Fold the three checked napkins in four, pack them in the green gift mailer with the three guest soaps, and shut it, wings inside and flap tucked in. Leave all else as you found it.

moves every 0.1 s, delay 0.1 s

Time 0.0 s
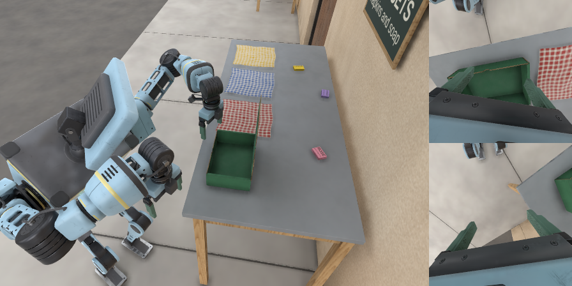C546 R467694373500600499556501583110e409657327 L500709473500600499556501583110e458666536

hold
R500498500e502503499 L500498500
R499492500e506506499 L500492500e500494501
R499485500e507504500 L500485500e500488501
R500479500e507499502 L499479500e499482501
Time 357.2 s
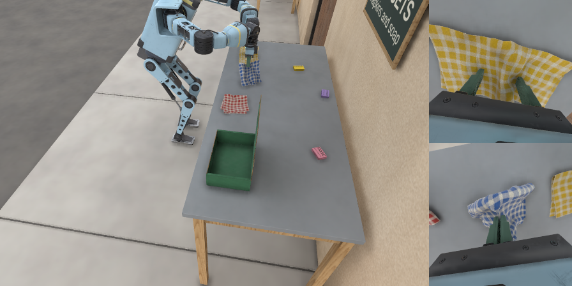C546 R554726632500600500508500600003e490667588 L562745701500600500510500599070e544684777

hold
hold
hold
L500504501500500500493
hold
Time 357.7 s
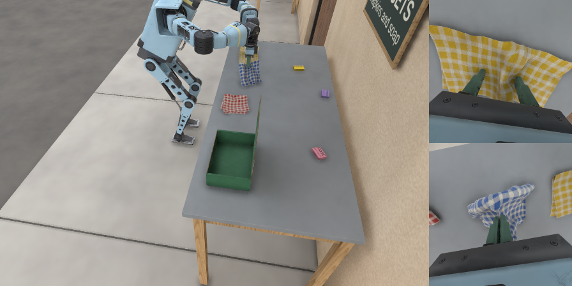C546 R554726632500600500508500600003e490667588 L562745701500600500510500599065e544684777

hold
hold
L500504500501500500494
hold
hold
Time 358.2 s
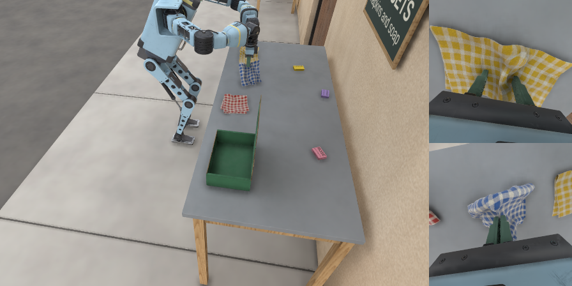C546 R554726632500600500508500600003e490667588 L562745701500600500510500599052e544684776

hold
L499504501500500500493
hold
hold
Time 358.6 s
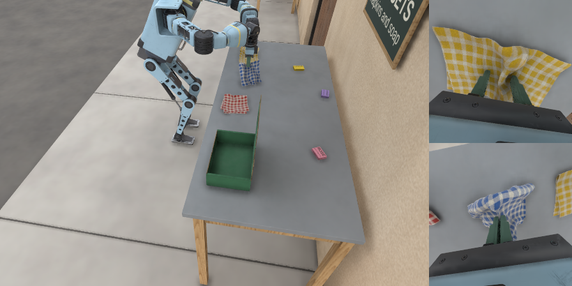C546 R554726632500600500508500600003e490667588 L562745701501600500510500599045e544684777

hold
L500504501500500501494
hold
hold
hold
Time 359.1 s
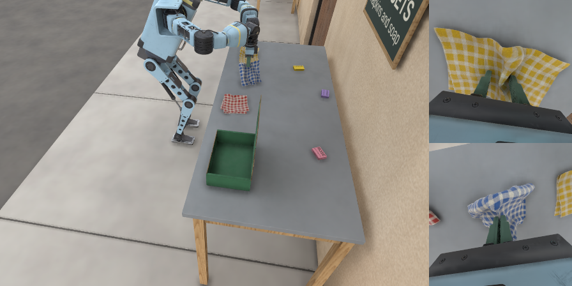C546 R554726632500600500508500600003e490667588 L562745701500600500510500599039e544684777

L500504500501500500493
hold
hold
hold
L500504501500500500494
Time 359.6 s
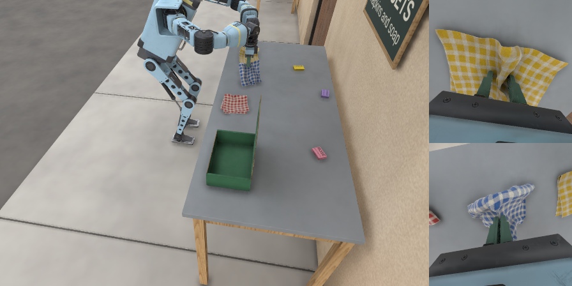C546 R554726632500600500508500600003e490667588 L562745701500600500510500599032e544684776

hold
hold
hold
L500504501500500500493
hold
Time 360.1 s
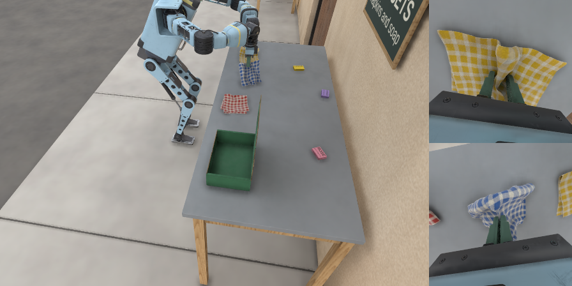C546 R554726632500600500508500600003e490667588 L562745701500600500510500599026e544684777

hold
hold
L499504500500500500493
hold
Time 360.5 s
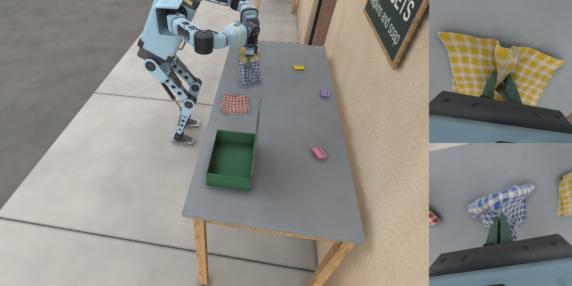C546 R554726632500600500508500600003e490667588 L562745701500600500510500599014e544684777

hold
hold
L500504500500500500495
hold
L500503500500500500495
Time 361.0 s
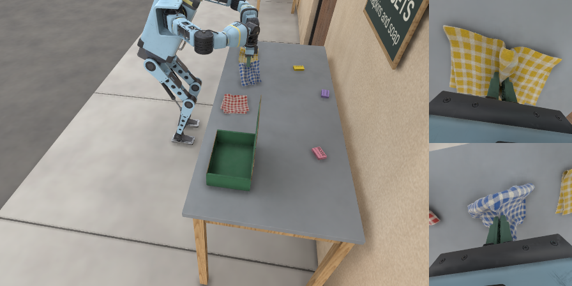C546 R554726632500600500508500600003e490667588 L562745701500600500510500599007e544684777

L500502500
L500501500
hold
L500500501
hold
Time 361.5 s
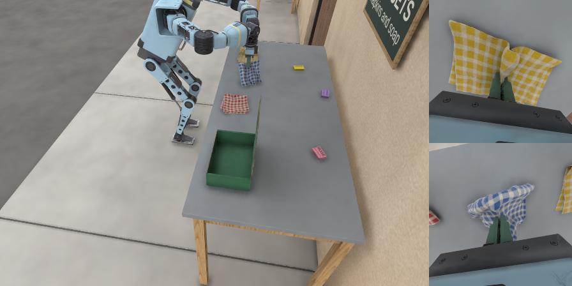C546 R554726632500600500508500600003e490667588 L562745701500600500510500599003e544684777

L500500500
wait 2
L500500500
hold
L500499500
R500499500 L500497500
R499496500 L500493500
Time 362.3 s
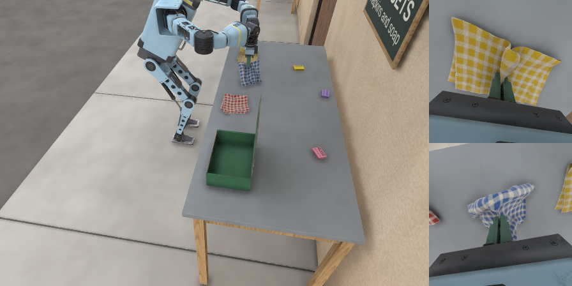C546 R554726632500600500508500600003e490667588 L562744701500600500510500599003e544684777

R499493500 L500488500
R499492500 L500484500e502490501
R499491501500501500500 L500481500e503487500
R499490501 L500480500
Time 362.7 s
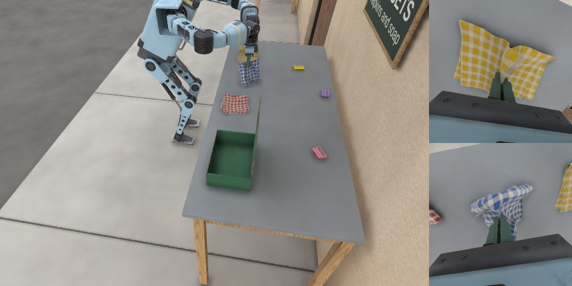C546 R553724632500600500508500600003e490666588 L562740701500600500510500599003e545681777

R499489500 L500480500500501500500
R499489500500501500500 L500479500
R499490501 L500479500
R499490501 L500480500
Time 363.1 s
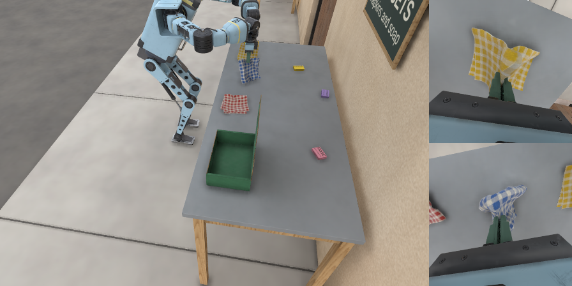C546 R553719632500600500510500599003e490664588 L562731701501600500511500599003e546677777

R499490500500501500500 L500481500
R499490500 L501480500500501500500
R499490500 L500479499
R499490501 L500480499
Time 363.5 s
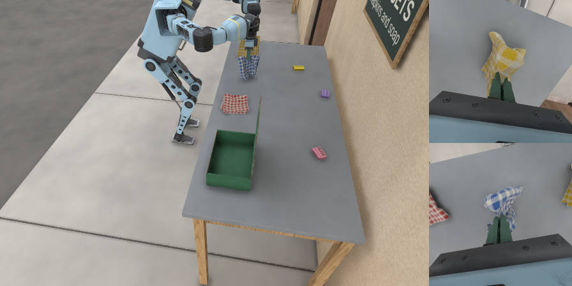C546 R553714632500600500511500599003e490663587 L562721701501600500512500599003e546672777

R499489501500501500500 L500479500e500486500
R499489500 L500479500500501501500
R499490500500501500500 L500480500
R499491500 L500482500
